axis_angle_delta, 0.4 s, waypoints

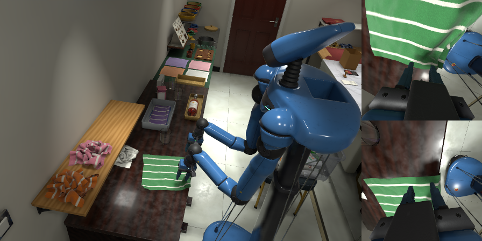R 427 -237 78, 24 0 -97, -95 -21 -24, 42. L 440 9 73, 24 1 -97, -95 -21 -23, 42. Base. Camera 350 1118 1247, 9 -82 -57, -98 -16 7

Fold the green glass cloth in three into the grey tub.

right position: 15.8 3.4 -1.5; rotation: 0.02 1.00 0.00 13.7
left position: 7.6 3.8 -1.2; rotation: -0.01 1.00 -0.01 13.4
base: 0.0 0.0 0.0
